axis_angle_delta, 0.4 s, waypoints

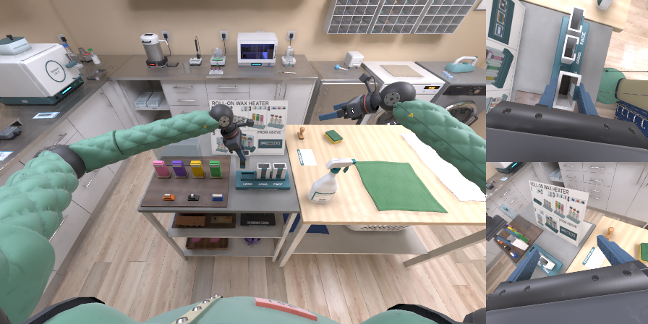R 783 -335 1262, 54 59 -60, 71 -71 -6, 110. L 703 6 1098, 0 -38 -92, -100 0 0, 36. Base. Camera 144 -3 1671, 67 1 -74, 2 -100 0

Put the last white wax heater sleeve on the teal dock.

right position: 0.0 0.1 0.0
left position: 0.3 -2.6 -5.9; rotation: -0.74 -0.55 0.40 0.3; gripper: 2.4
base: 0.0 0.0 0.0
